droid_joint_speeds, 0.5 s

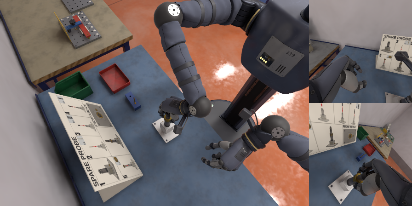R joints 105 19 -120 100 85 -97 155, 507 -148 959, -1 0 -100, 23 -97 0, 23, tips 21 28 124, 23 67 125, 4 64 124, -10 40 59, -21 41 54. L joints 66 43 -67 126 -146 80 -67, 533 67 1055, 25 -56 -79, -92 -40 0, 15, tips 15 -26 125, 15 -67 125, 6 -44 75, -10 -40 66, -21 -39 60. Torso joints 718. Base. Camera 768 80 1723, -30 -37 -88, -76 65 -1

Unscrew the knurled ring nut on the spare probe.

[0.16, 0.57, -0.17, 0.66, -1.02, 0.90, -1.49, 0.90, -0.011, -0.033, 0.016, 0.003, 0.017, 0.006, 0.001, 0.017, 0.008, 0.000, 0.003, -0.005, -0.001, 0.002, -0.004, 0.01, 0.00, 0.00, 0.01, 0.01, 0.01, 0.00, 0.85, 0.000, 0.000, 0.000, 0.000, 0.000, 0.000, 0.000, 0.000, 0.000, 0.000, 0.000, 0.000, 0.000, 0.000, 0.000, -0.003, 0.000, 0.000, 0.000]
